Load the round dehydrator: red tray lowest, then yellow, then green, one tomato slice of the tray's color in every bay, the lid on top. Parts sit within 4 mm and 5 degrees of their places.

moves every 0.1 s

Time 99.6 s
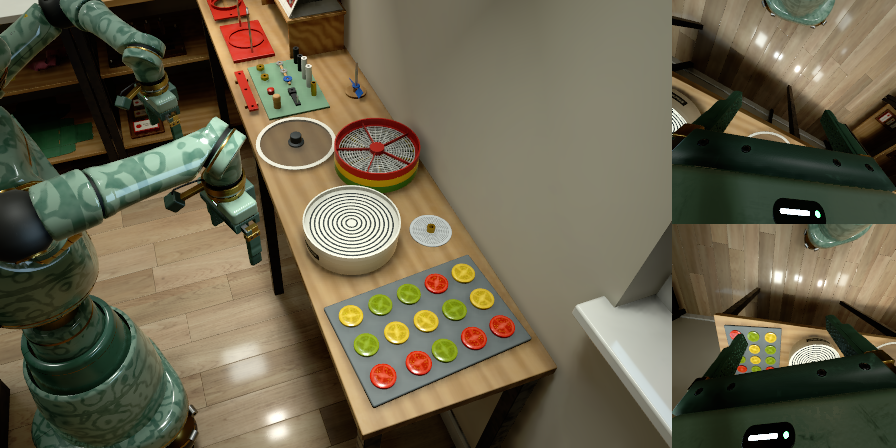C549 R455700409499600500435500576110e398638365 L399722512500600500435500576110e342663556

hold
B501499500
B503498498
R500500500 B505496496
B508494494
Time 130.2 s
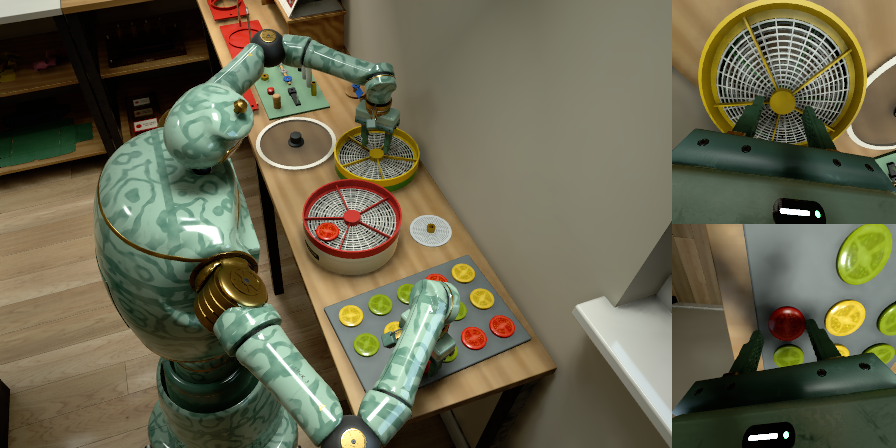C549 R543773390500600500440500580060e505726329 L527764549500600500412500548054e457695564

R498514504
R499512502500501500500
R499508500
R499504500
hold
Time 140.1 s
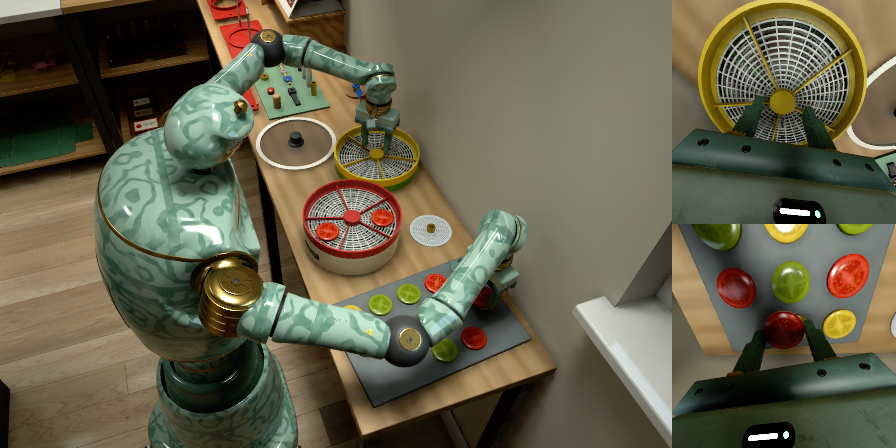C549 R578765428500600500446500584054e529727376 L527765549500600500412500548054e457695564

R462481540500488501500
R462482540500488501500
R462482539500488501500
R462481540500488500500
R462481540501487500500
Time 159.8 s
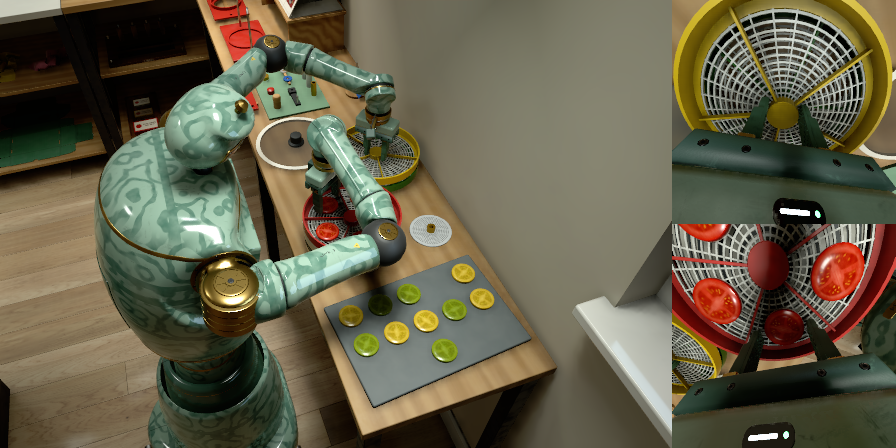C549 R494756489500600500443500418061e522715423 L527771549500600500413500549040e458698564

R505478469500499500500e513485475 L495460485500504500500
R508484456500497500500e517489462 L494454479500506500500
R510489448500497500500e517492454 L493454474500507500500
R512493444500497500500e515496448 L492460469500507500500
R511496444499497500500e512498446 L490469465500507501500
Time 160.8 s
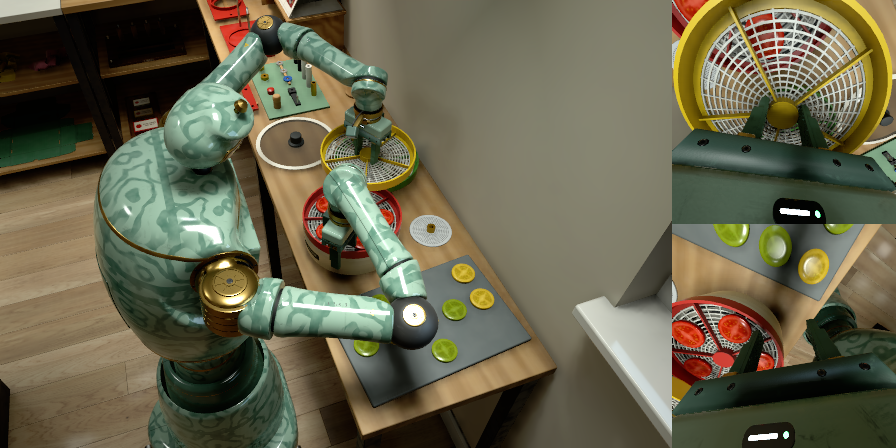C549 R504751440500600501451501413061e531715374 L518746515500600501426500567040e460682557

R508535459499496500500e484534452 L486504447499508500500
R507540467499497500500e481537460 L486504447499508501500
R505538474499498500500e480535468 L486503448500507500500
R503531481499498499500 L486504451500507500500
R502521487 L488503457499506500500
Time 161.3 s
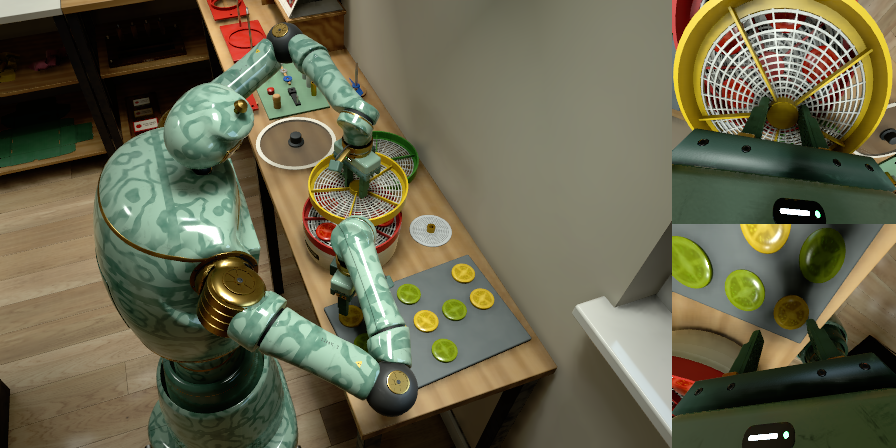C549 R508769424500600501455500411061e522732354 L511748488500600501436499577040e471682546

R501511493 L491502467499505500500
R500503498 L494501478
L496500489500502500500
L498499496
hold
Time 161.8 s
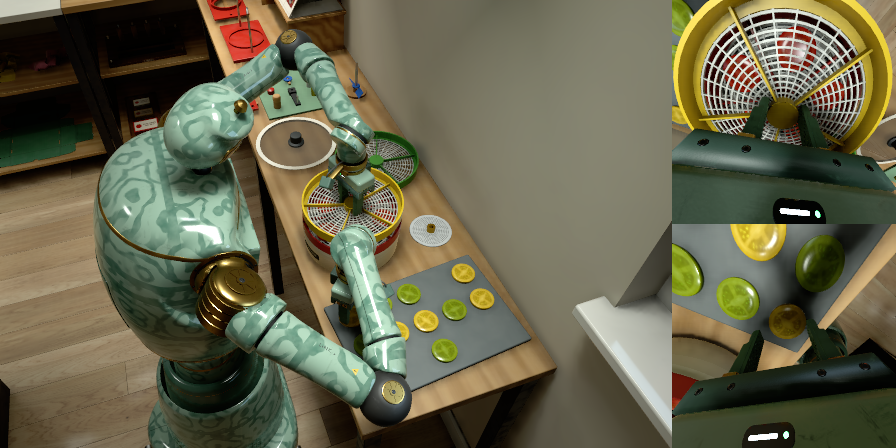C549 R508772422500600500456500410061e520734352 L508749477500600500440500580040e475682540

hold
hold
R499506498 L500503501
R498512496 L499507501
R498514496 L499509500
R499511498 L499509500
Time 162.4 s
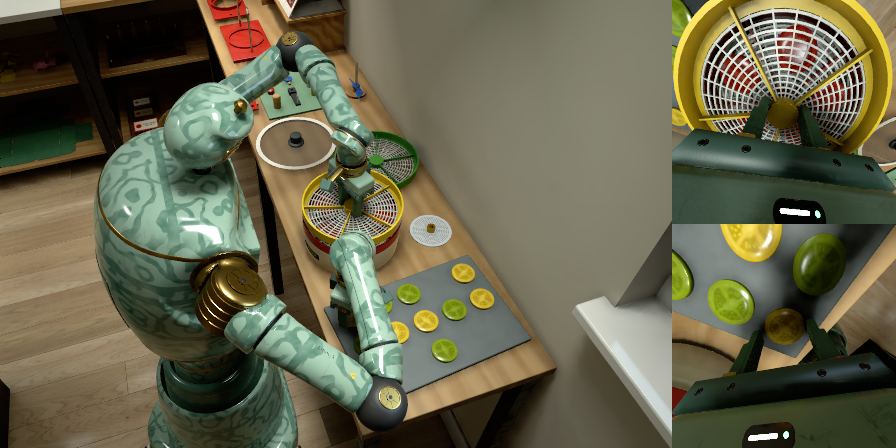C549 R507776421500600500456500410061e518737350 L508751477500600500440500580040e476683541

R499507499 L500508500
R500503500 L500507500
R500501500 L499505500
hold
hold
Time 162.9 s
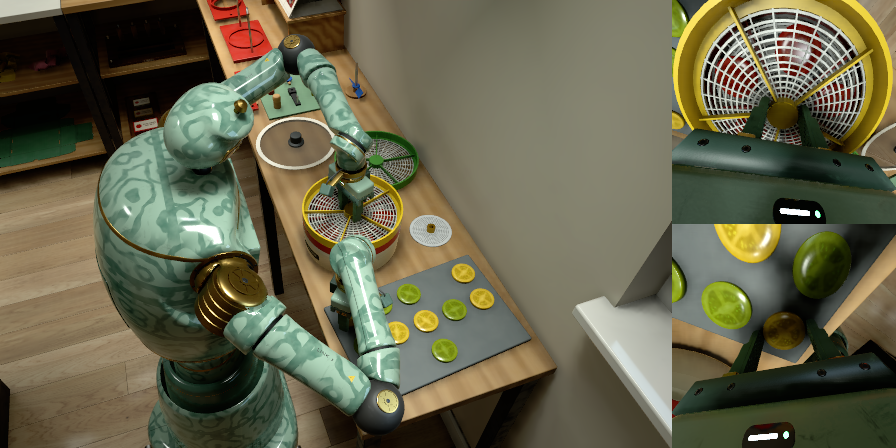C549 R507778421500600500456500410061e517738350 L508755477500600500440501580040e476685541

hold
R499499500500500500493 L500500500500500501514
hold
hold
L499500500501500500500
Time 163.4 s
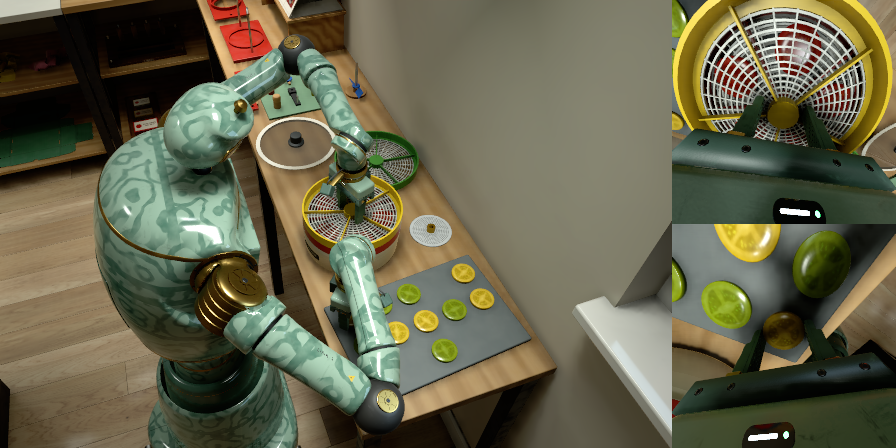C549 R507778421500600500456500410054e517738350 L508755477500600499440500580054e476685541

hold
hold
R500500500
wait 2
R499490500 L499489500
R499479502 L500479503500499500500
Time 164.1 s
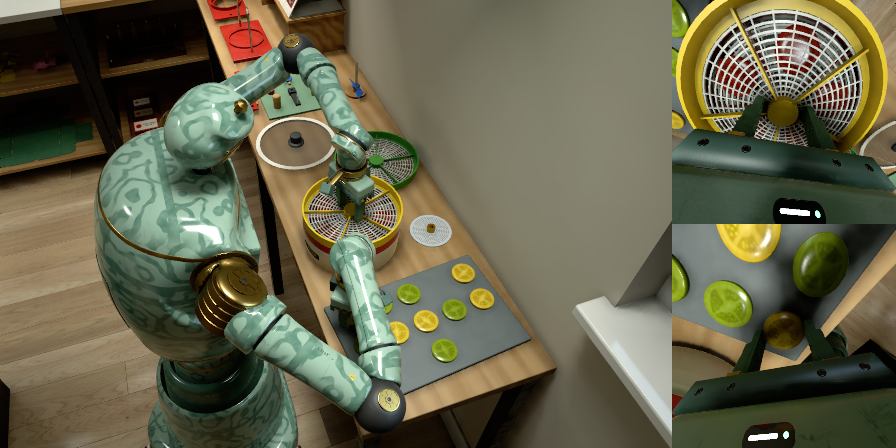C549 R507775421500600500456500410054e518737350 L508752477500600500440500580054e476684541

R498466509500501500500 L503476513500496500500
R496458517e522467525 L506481524500492500500
R494453525500502501500e524461533 L510488539500488500500
R493452529500503501500e521456538 L513494550500485500500
R492454534500503500500e517456542 L515498555500483500500
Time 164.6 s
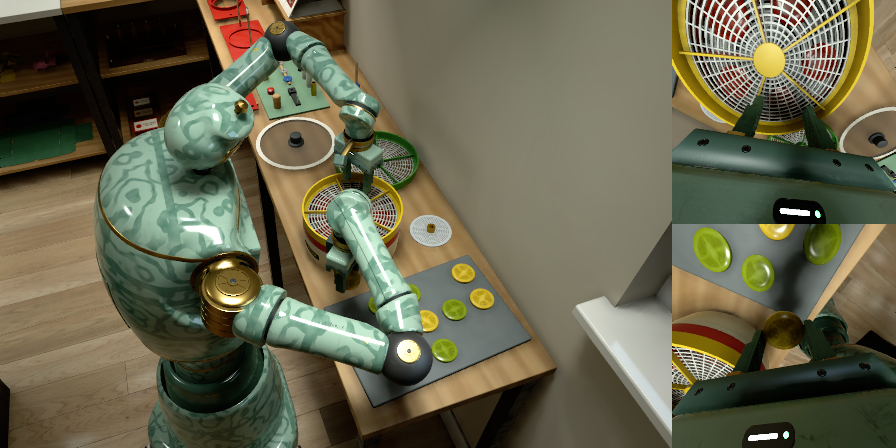C549 R505753432500600500452500412054e528719363 L513745495499600500426500567054e468681549

R491459539500503500500e512460548 L515500555500482499500
R490472546500504501500e508472553 L515505555500482499500
R489485552500504501500e504483557 L515511555500482500500
R489495556501503500500e499492559 L514519553500482500500
R488500557501503500500e495499558 L513525549501482500500
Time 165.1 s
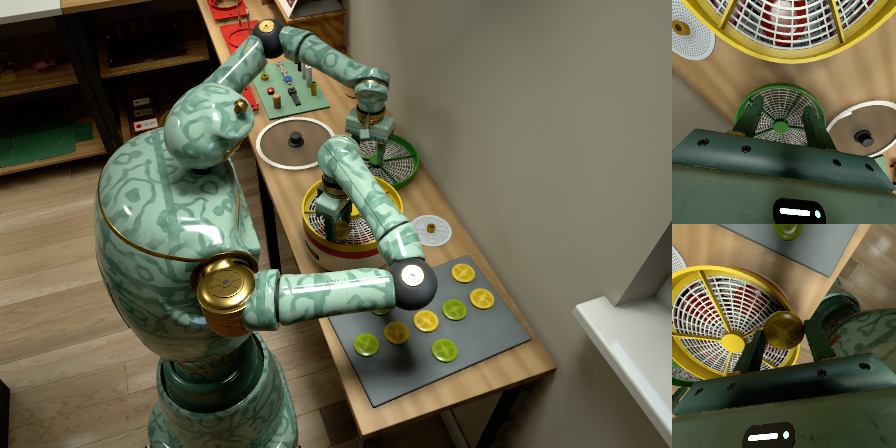C549 R500743457500600499447500415054e532705391 L520751524500600499408500539054e459686560

R488503557501503500500e491503556 L513530546501482500500
R489506556501503500500e487504554 L513534544501483500500
R490507553501503500500e485506549 L512534542500484499500
R490506548e484507542 L511530537500485499500
R492504537501501500500e486507531 L508522528501488499500
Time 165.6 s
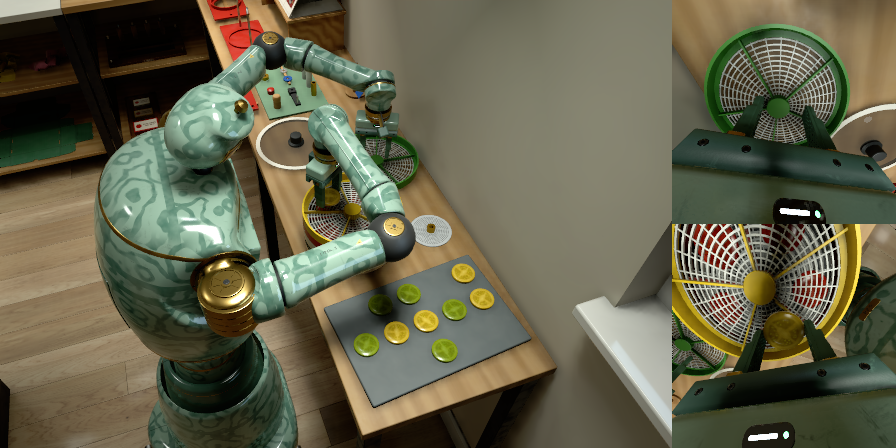C549 R494745484500600499443499418054e525706418 L526768545499600499401499511054e458696563

R495503525502501500500 L505515518501492499500
R498502512 L503508508
L501503502500499500500
hold
hold
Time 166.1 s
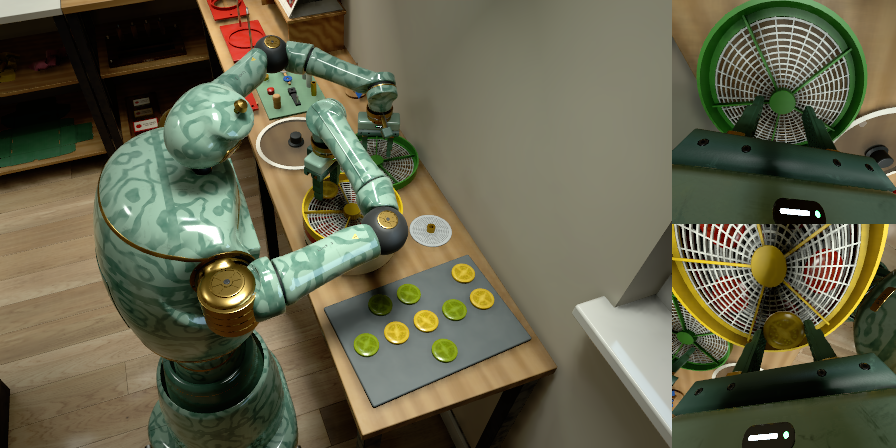C549 R493746489500600500443500418054e522707424 L527771549500600500400500506054e459699564

hold
L500499500
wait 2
R499508500
R499516500
R499518500
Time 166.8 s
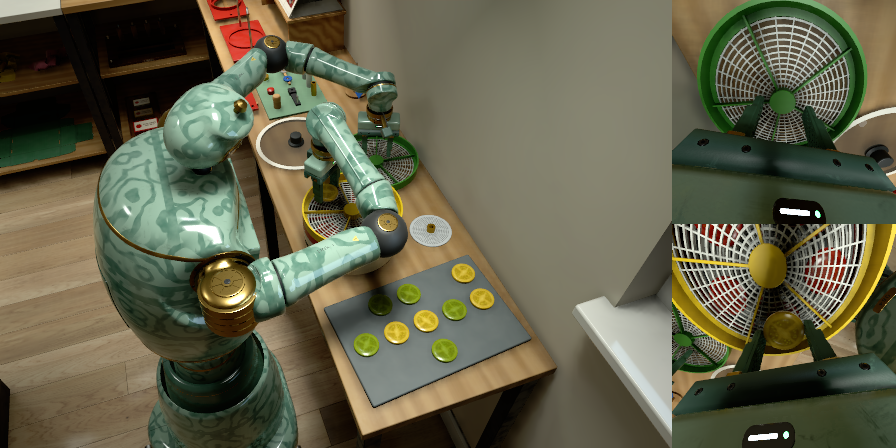C549 R493749489500600500443500418054e522710424 L527771549500600500400500506054e459699563

R499514500
R499509500
R500504500499500499507
hold
R499499500500500500500
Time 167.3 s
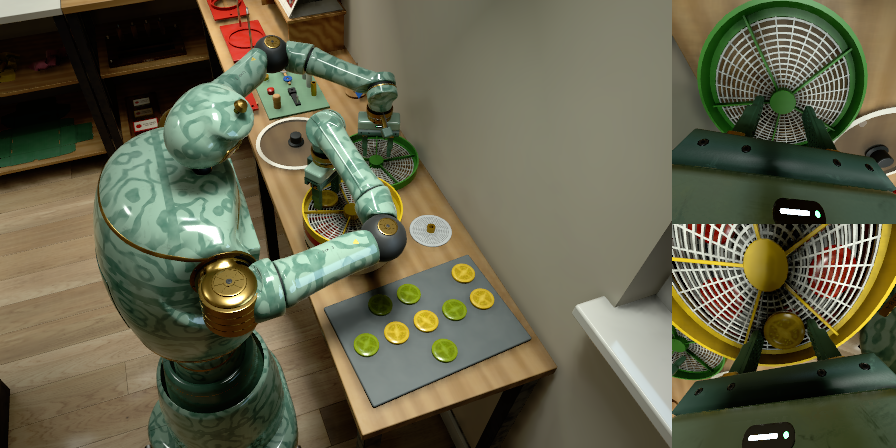C549 R494754489500600500443500418061e522713424 L528771549500600500400500506054e459699563

hold
hold
R500500499
hold
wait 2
R500490499
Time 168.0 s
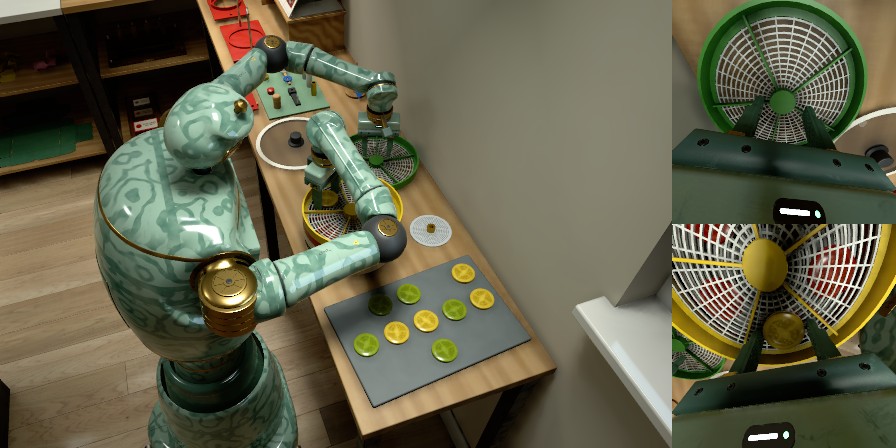C549 R493754489500600500443500418061e522713424 L528771549500600500400500506054e459699563

R502480497
R509476488500499500500e506484489
R517478476e511487478
R525483465500499500500e516491464
R531489459e517495455
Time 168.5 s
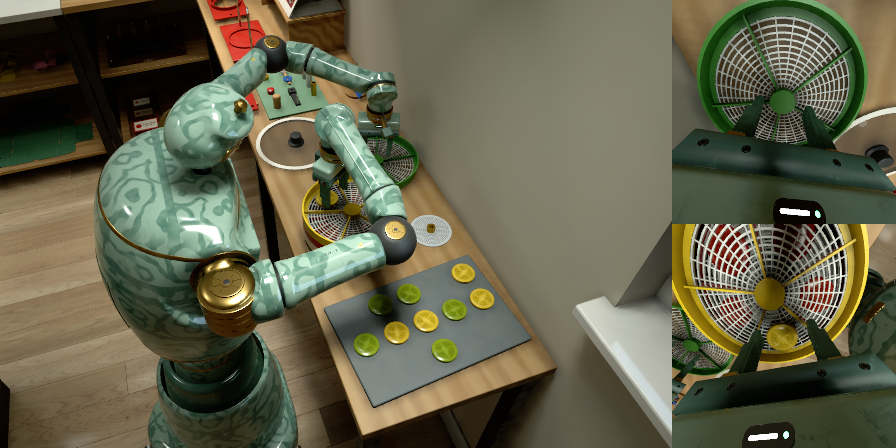C549 R500744481500600500444500417061e526707415 L528771549500600500400500506054e459699564

R533493456500499500500e515499452
R533496456e512502450
R533499456499499500500e508504452
R533501455e505507452
R533506455499499499500e502507451
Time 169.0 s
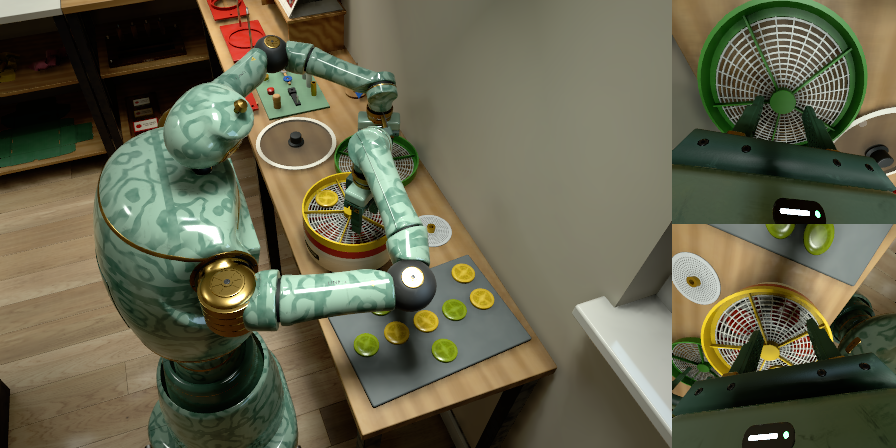C549 R517742458500600500445500417061e532708390 L527771549500600500400500506054e459699564

R533511457e499507452
R532517459500499500500
R530523460500499500500
R528528462
R527531463499499499500
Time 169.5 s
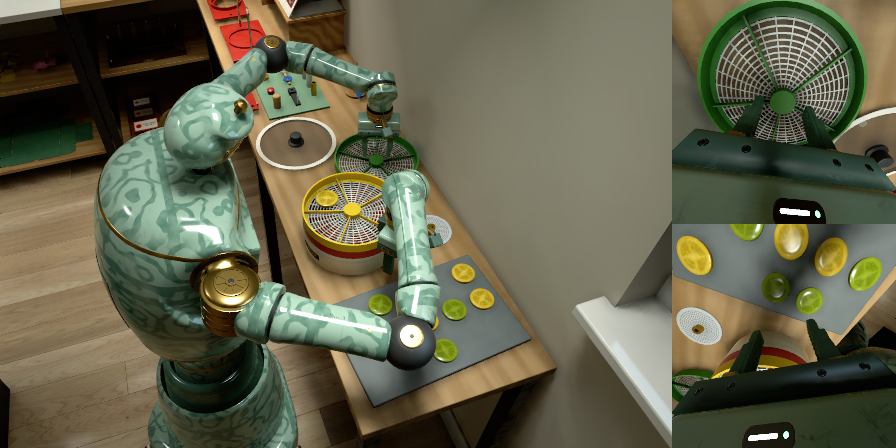C549 R534752437500600501446500416061e529717367 L528771549500600500400500506054e459699564

R527532464
R527531465499499499500e485530474
R525529467
R522526471500499500500
R517520478
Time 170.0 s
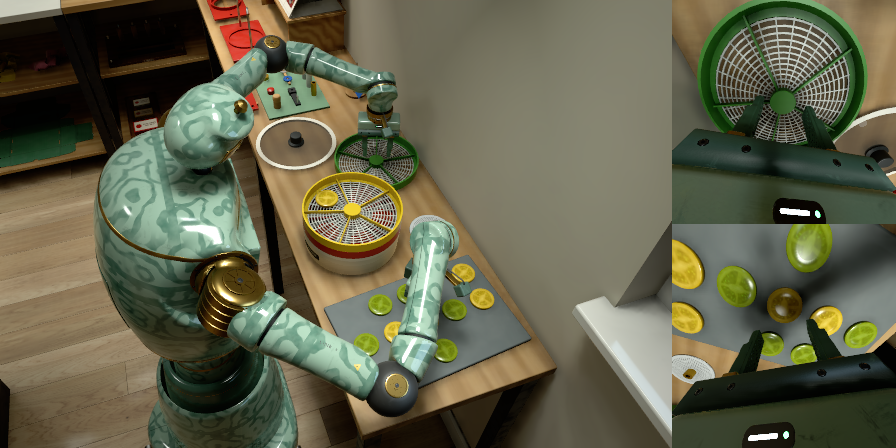C549 R547768420500600500448500415061e522731354 L528771549500600500400500506054e459699564

R512513485
R506506492
hold
hold
hold
hold
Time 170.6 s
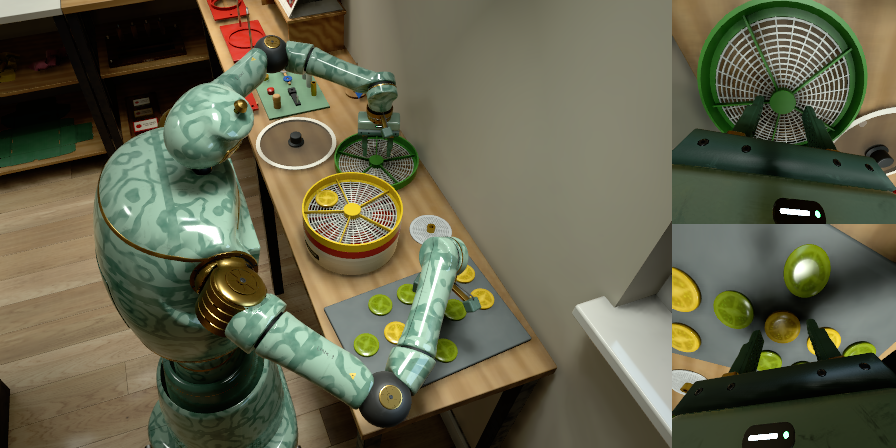C549 R550772415500600500448500415061e520734351 L528771549500600500400500506054e459699563

hold
hold
R499499501
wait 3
R498506503
R497512505
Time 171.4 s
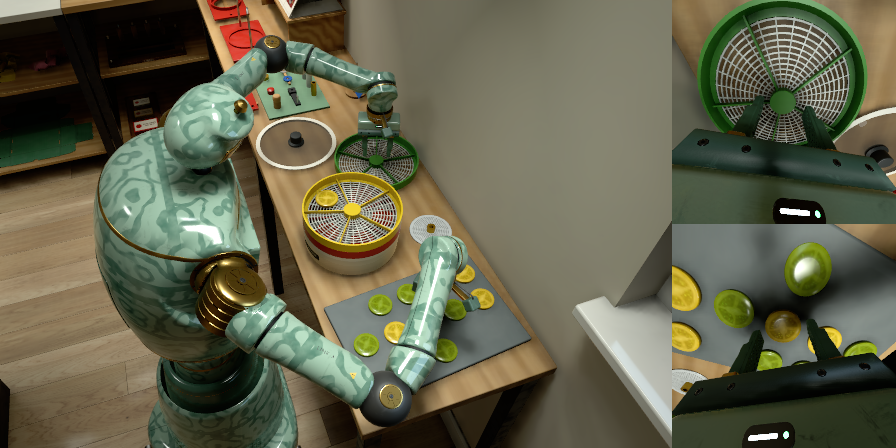C549 R550772416500600500448500415061e520734352 L528771549500600500400500506054e459699563

R497514505
R498512502
R499508500
R499504500
hold
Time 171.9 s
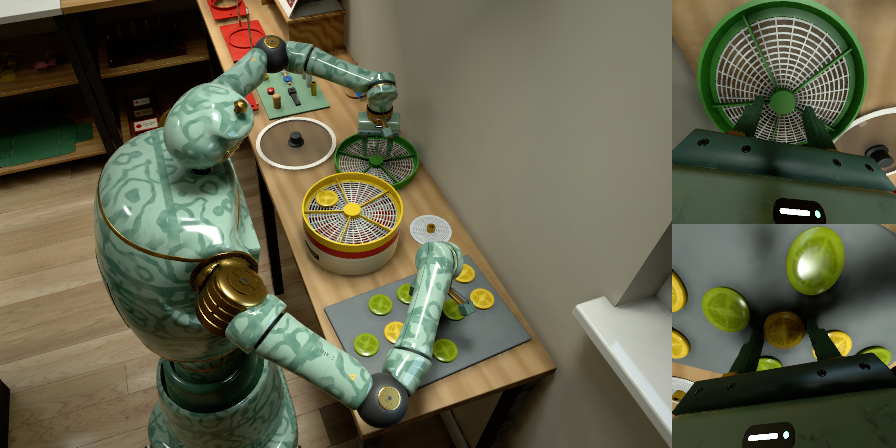C549 R549778417500600500448500415061e519738353 L528771549500600500400500506054e459699563

hold
R500499500500500499492
hold
hold
hold
hold
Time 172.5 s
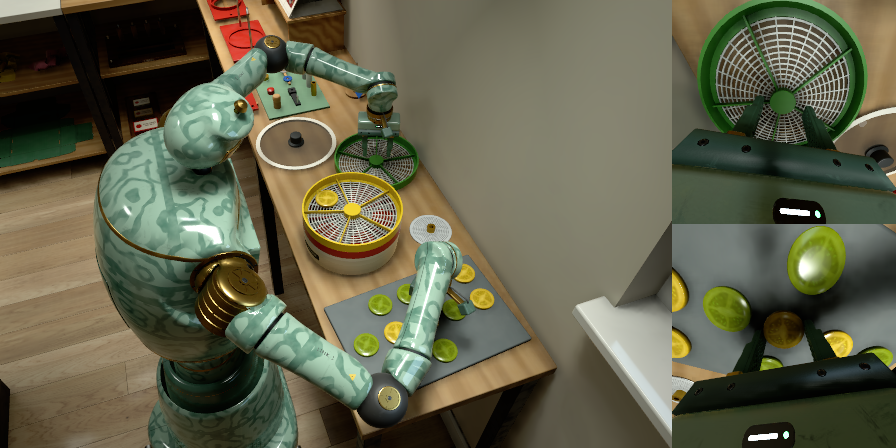C549 R549778418500600500448500415053e519738353 L528771549500600500400500506054e459699563

hold
R499492500
R497482502500501500500
R491473509500504500500
R485469517500508501500 L499499500
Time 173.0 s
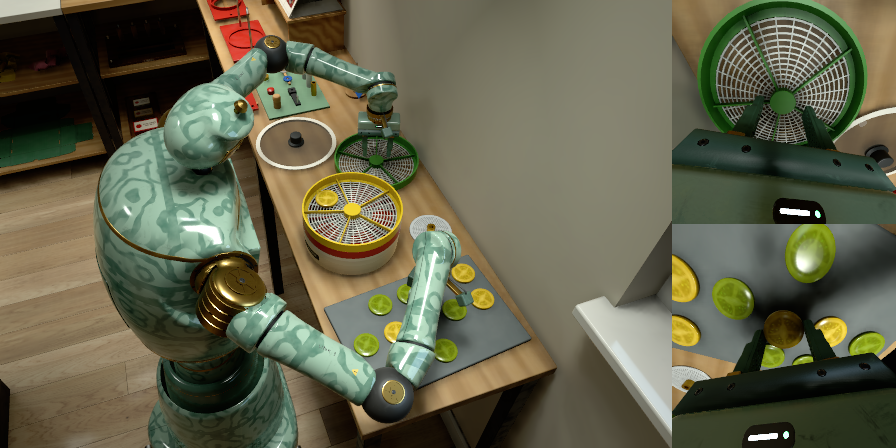C549 R547770420501600500445500417053e521733353 L528771549500600500400500506054e459699563

R480466525500512501500
R476465530500515501500
R474464532500516500500
R474465532500516500500e513468527
R473467533500516501500e511469530
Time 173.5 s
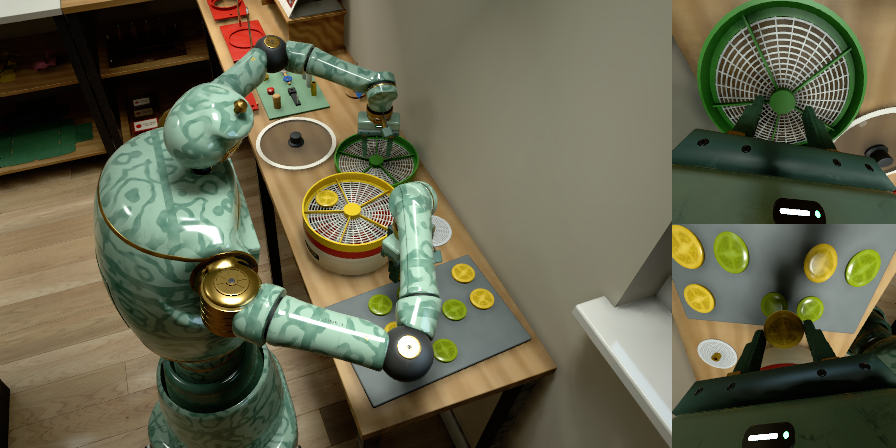C549 R535752436501600500425500434053e528717364 L527771549500600500400500506054e459699564

R472471535500517501500
R471478537500517501500
R469485539501517501500
R470493537501516501500
R474500533500513500500
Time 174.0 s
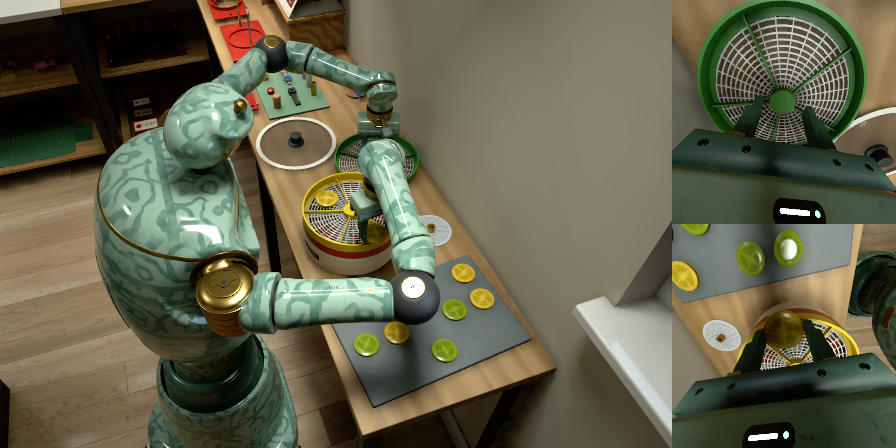C549 R520744455500600499409500459053e531703382 L527771549500600500400500506054e459699563

R480503525500510500500e500498527
R486503517501507500500
R493501508
hold
R499499500
hold
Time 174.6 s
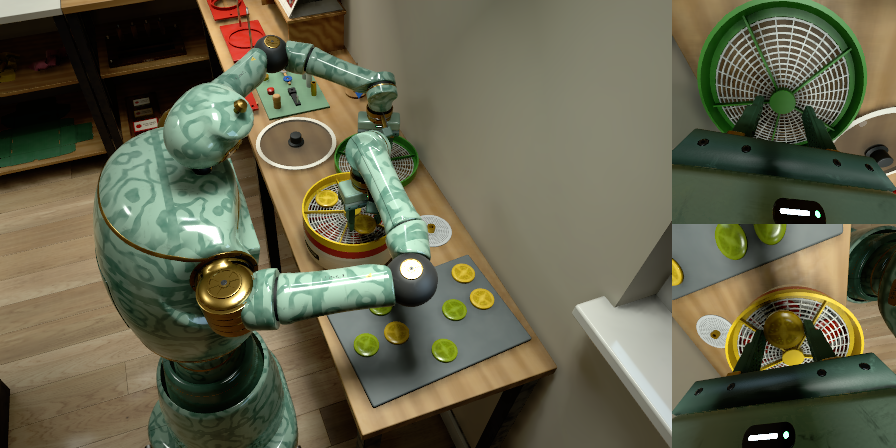C549 R515745461500600500406500467053e531702391 L527771549500600500400500506054e459699564

hold
R499509500
R498518500
R498521500
R499517500
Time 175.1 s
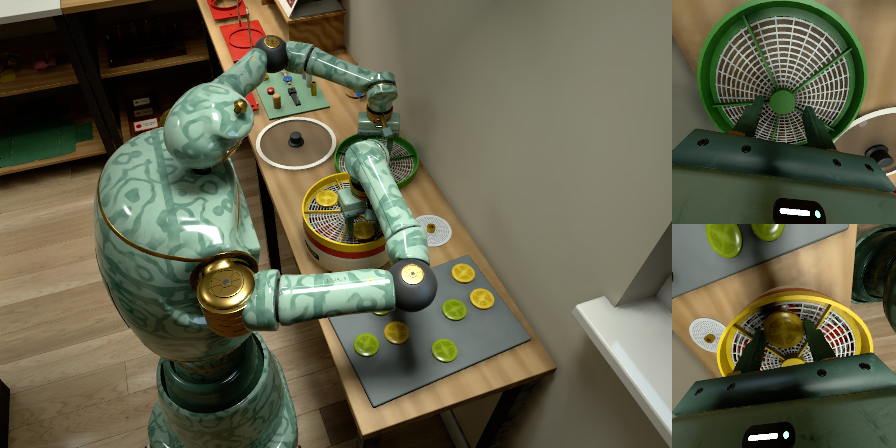C549 R515752461500600500406500467053e532706391 L527771549500600500400500506054e459699564

R499511500
R499505500500500500507
hold
hold
hold
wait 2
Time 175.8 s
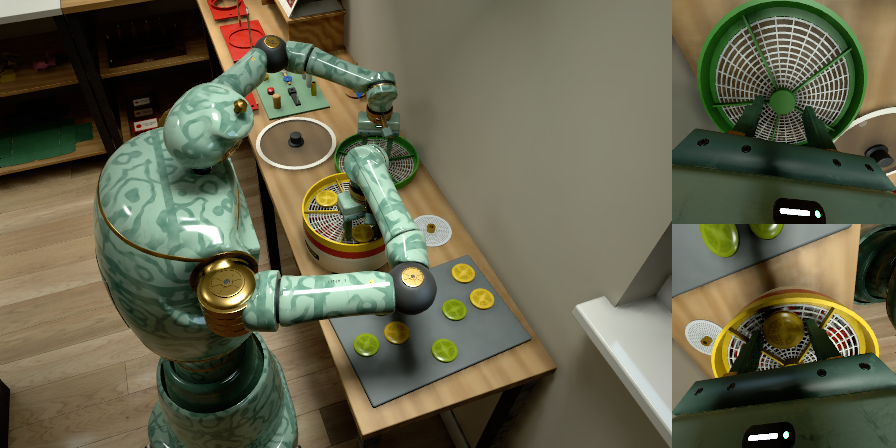C549 R515754461500600500406500467060e532708391 L527771549500600500400500506054e459699564

R500490499
R502480499500501500500
R512475498500502500500
R523476496500503500500
R536482493500504500500e500494490
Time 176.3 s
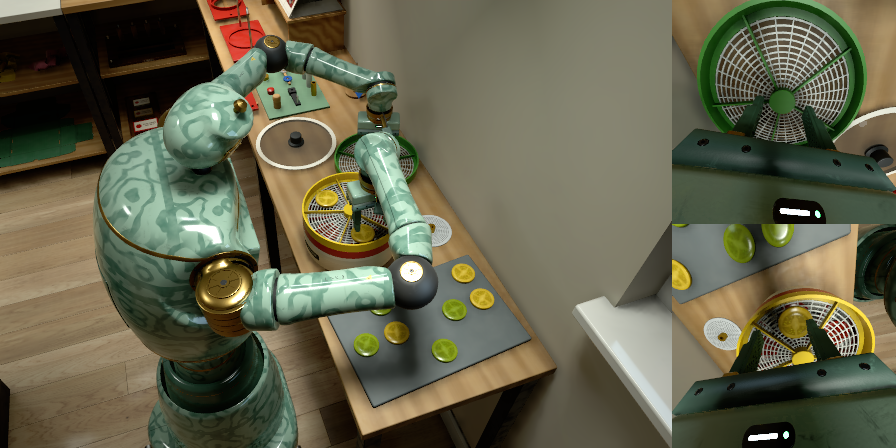C549 R521744460500600500405500470060e531702389 L527771549500600500400500506054e459699564

R544488492500505500500e501502491
R544497492500505500500e501506492
R540505493500504500500
R540515493500505499500
R542524492500506499500
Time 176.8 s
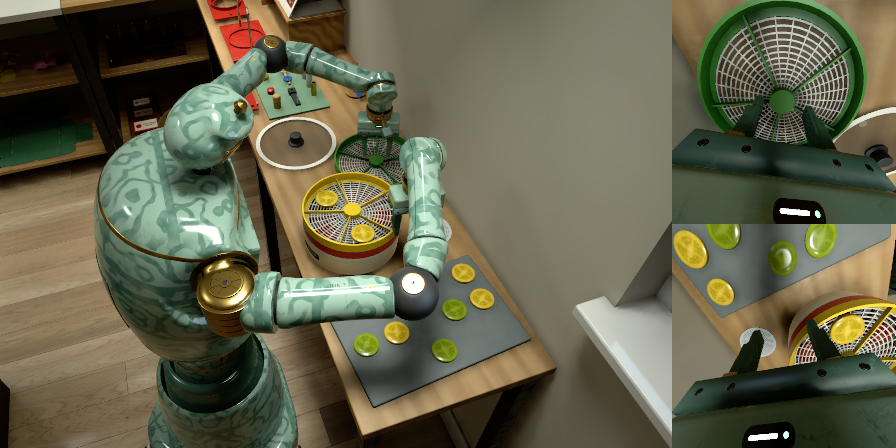C549 R543746456499600500402499478060e532705386 L527771549500600500400500506054e459699564

R543530492500506499500
R542533493500506499500
R541534493500505499500
R540534494500505499500
R538531494500505499500
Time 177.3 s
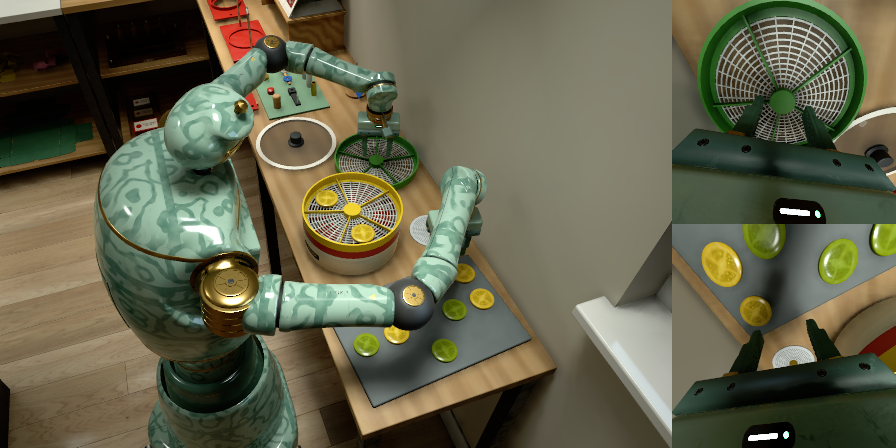C549 R565763452499600499401499488060e532717388 L527771549500600500400500506054e459699564

R534528495501505499500
R525521496501504498500
R517514497500503498500
R508507499
hold
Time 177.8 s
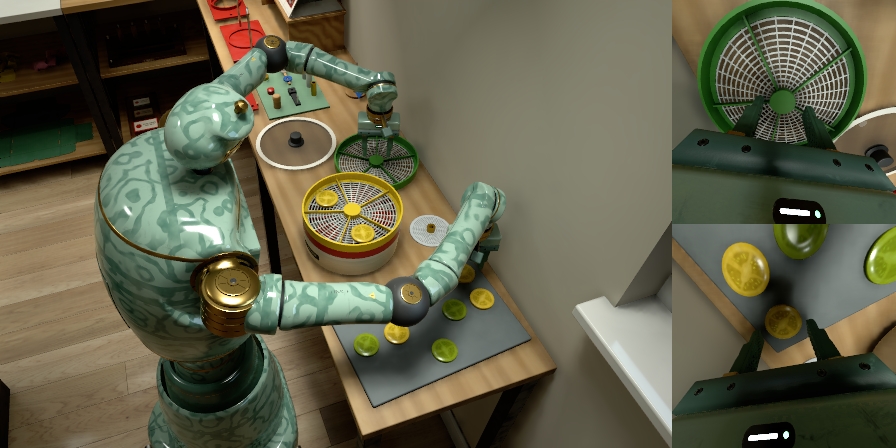C549 R575772451500600500400500493060e531722393 L527771549500600500400500506054e459699564

hold
hold
hold
R500506499
R500512498
R500514498
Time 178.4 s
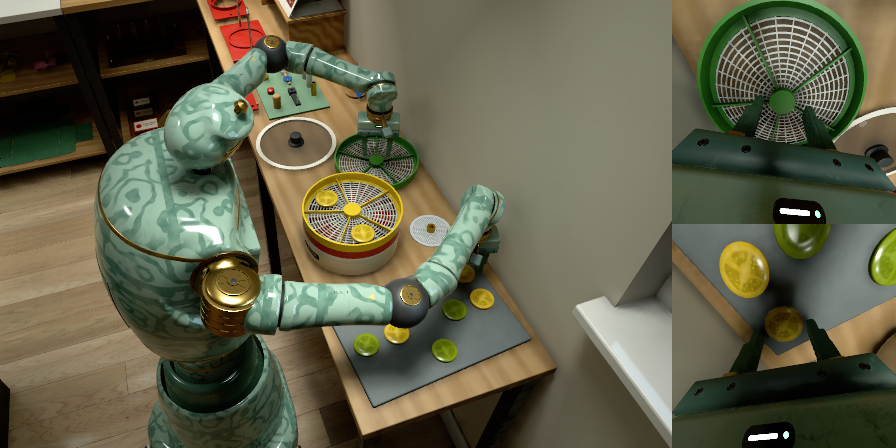C549 R575774450500600500400500493060e530724393 L527771549500600500400500506054e459699564

R500512499
R499508500
hold
R500500500
R500500499500500500493
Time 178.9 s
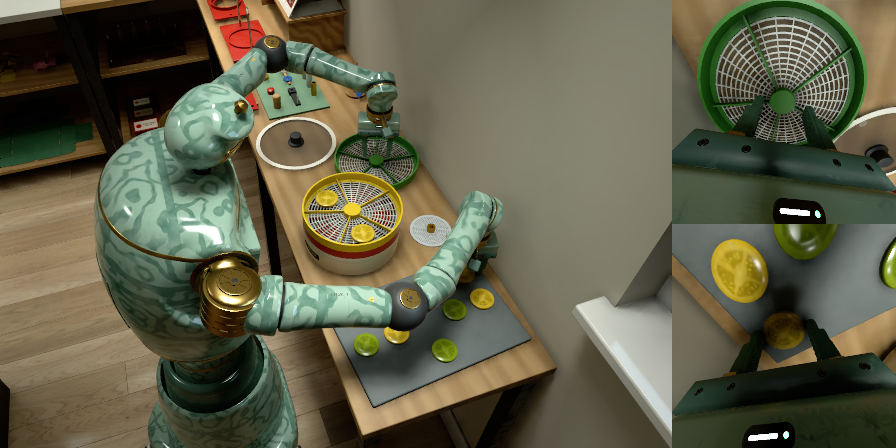C549 R575778450500600500400500493060e530726393 L527771549500600500400500506054e459699564

hold
hold
hold
hold
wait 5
R498490500
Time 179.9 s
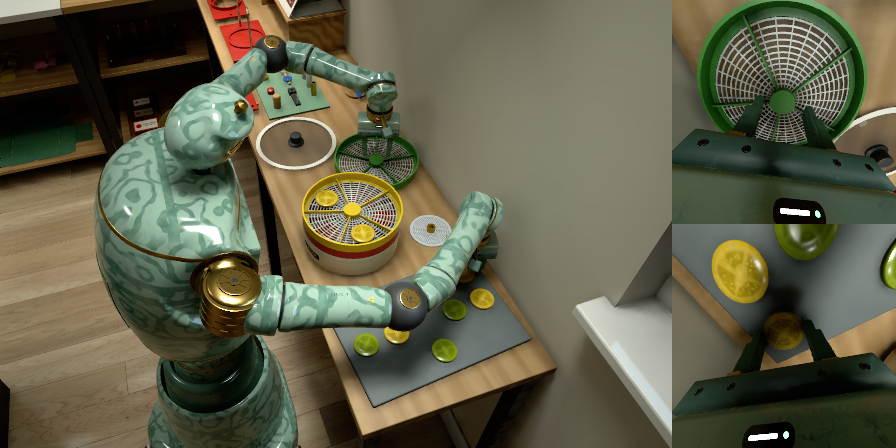C549 R575778450500600500400500493054e530726393 L527771549500600500400500506054e459699564

R495479502500501500500
R486469509500503500500
R476464517500504500500
R468461524500505500500
R464461527500507501500
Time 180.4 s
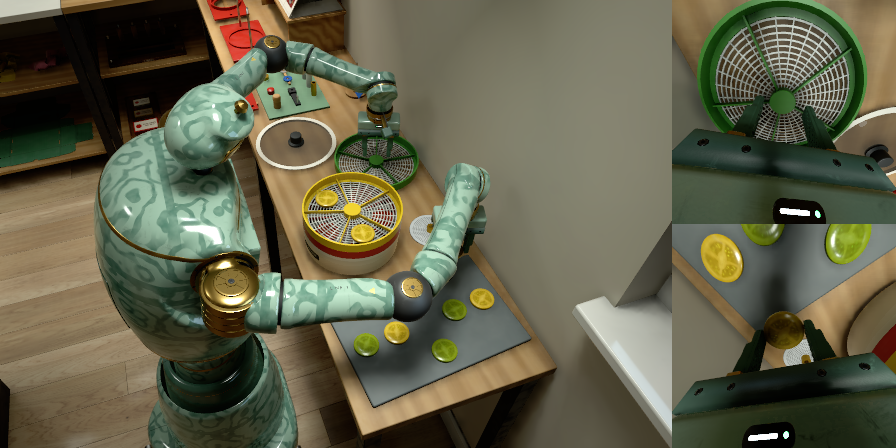C549 R565761458501600500400501500054e531718393 L527771549500600500400500506054e459699564

R462462528500507501500
R461462529500507501500
R460464530500507501500
R459468530500507501500
R458479531500507501500
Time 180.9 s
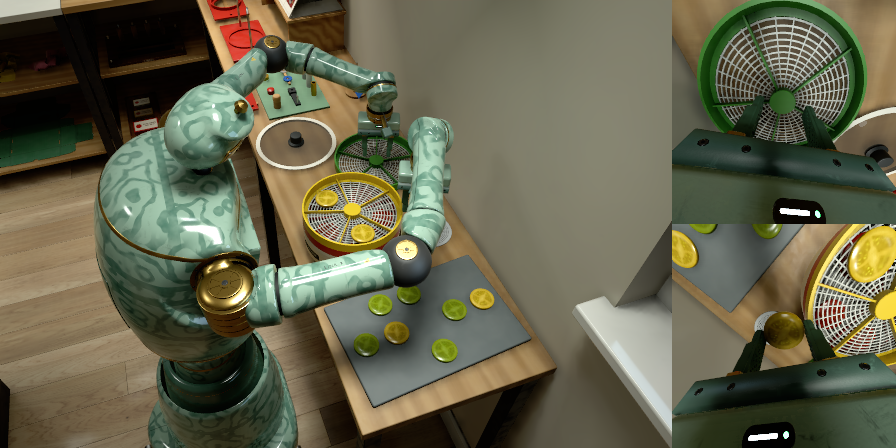C549 R545743473500600500401500513054e530703402 L527771549500600500400500506054e459699564

R457490532500507501500
R454499534500507501500e491496528
R453503534500507500500e489498530
R455506533500506500500
R460505530500506500500
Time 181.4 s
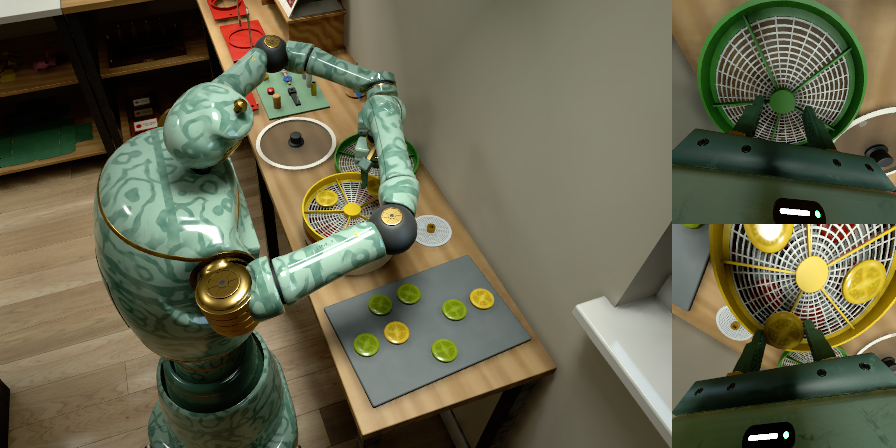C549 R522744490500600499403501525054e525698416 L527771549500600500400500506054e459699563

R468505523501505501500
R478503516501503501500
R489501508
hold
hold
R500499499500500500500
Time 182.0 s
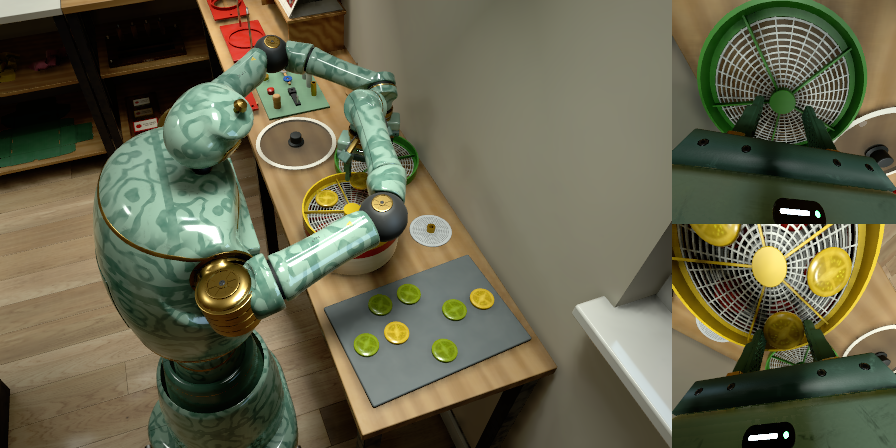C549 R514745496500600500404500529054e521698424 L527771549500600500400500506054e459699563

hold
hold
R500509500
R500517500
R500520499
R500516499500499499500
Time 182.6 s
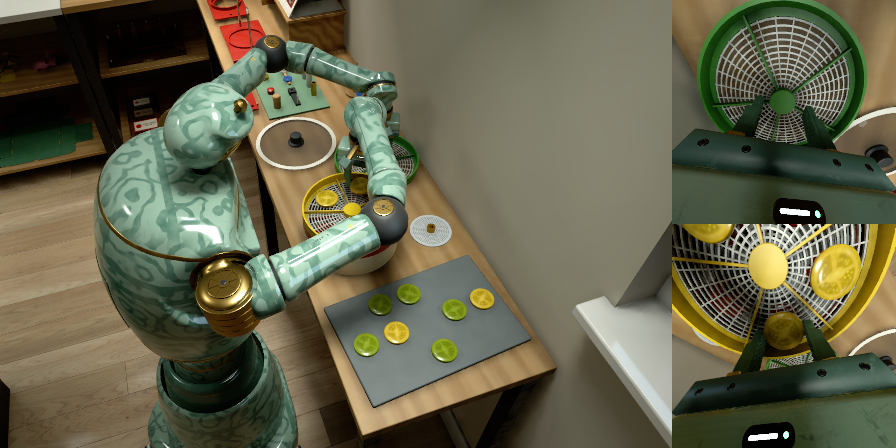C549 R515751496500600500404500529054e522701424 L527771549500600500400500506054e459699563

R499510499
R499504500500500500507
hold
hold
hold
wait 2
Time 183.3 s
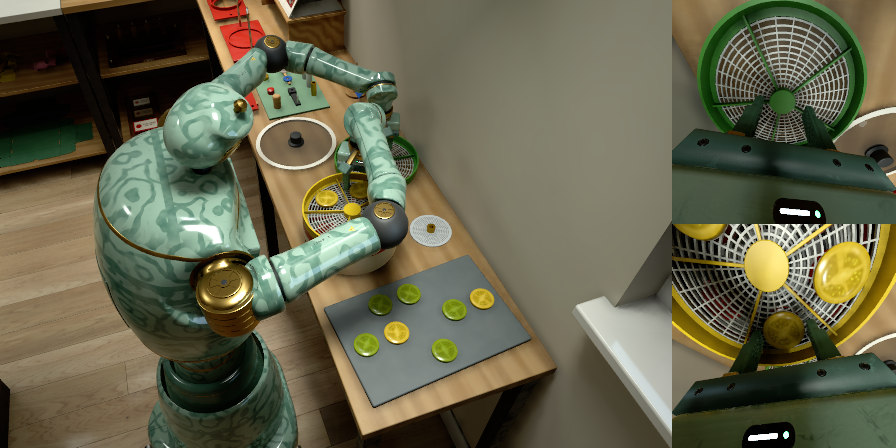C549 R514754496500600500404500528061e522703424 L527771549500600500400500506054e459699563

R500490499
R502481497
R510477490500502500500
R518481482500505500500
R529488473500508500500
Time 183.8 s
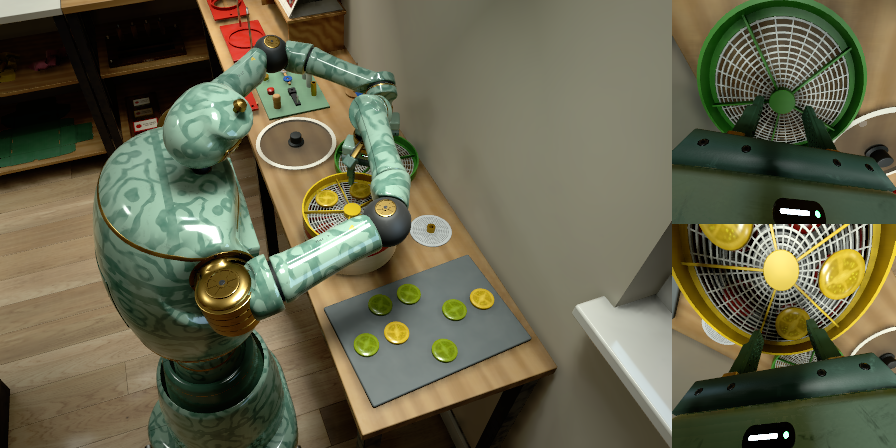C549 R518746492500600500405500531061e523698420 L527771549500600500400500506054e459699563

R536495466500510500500
R539498463500511500500e514503464
R540499462500511500500
R540500462500511500500
R540500462500511500500
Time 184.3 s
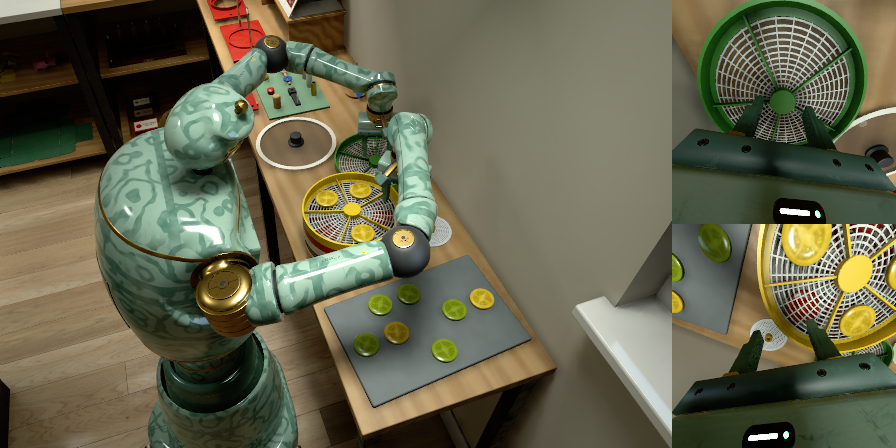C549 R539745474500600500413499549061e530698402 L528771549500600500400500506054e459699564

R540504462499511500500
R540508463499511499500
R538515464500511499500
R536520465500511500500
R535525467500511500500
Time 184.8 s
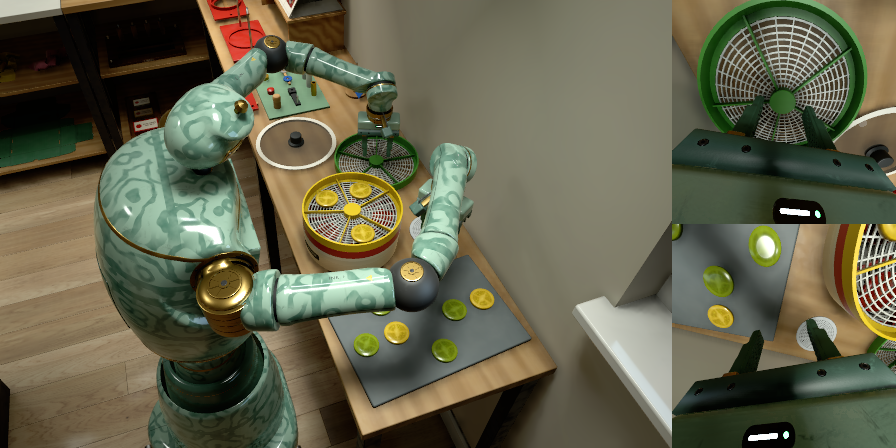C549 R559751455500600500424500565061e532703387 L527771549500600500400500506054e459699564

R535528468500511500500
R534530468500511499500
R533529469500511499500
R531527471500510499500
R528524474500509499500
